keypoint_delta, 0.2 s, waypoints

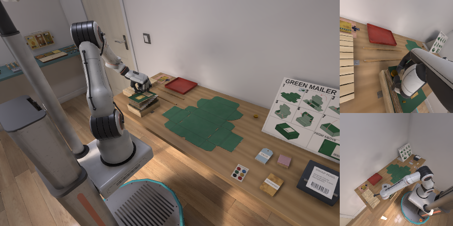R -254 659 1128, 1 100 1, 100 -1 7, 0, tips 21 52 152, 26 82 156, 9 64 89, -14 61 79, -31 60 72. Base. Camera 749, -6 60 80, 99 10 0

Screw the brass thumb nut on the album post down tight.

R499502509495501494503501500t502498500i500501499m500500500r499500500l501500500 B500500500
